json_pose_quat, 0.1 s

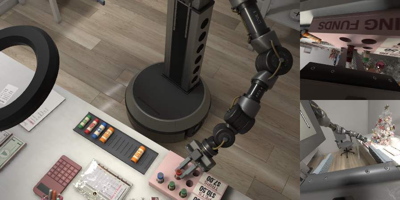R 315 -61 367, -3 99 -10, 100 4 5, 110. L 573 557 66, 79 -20 -58, 23 97 -1, 19. Camera 993 811 1209, -41 -40 -82, -70 71 0
{"right": {"position": [0.315, -0.061, 0.367], "rotation": [0.469, -0.504, -0.546, -0.477], "gripper": 0.110}, "left": {"position": [0.573, 0.557, 0.066], "rotation": [0.457, 0.102, 0.882, -0.059], "gripper": 0.019}}

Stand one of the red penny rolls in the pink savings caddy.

{"left": {"position": [0.573, 0.557, 0.062], "rotation": [0.457, 0.101, 0.882, -0.058], "gripper": 0.000}}
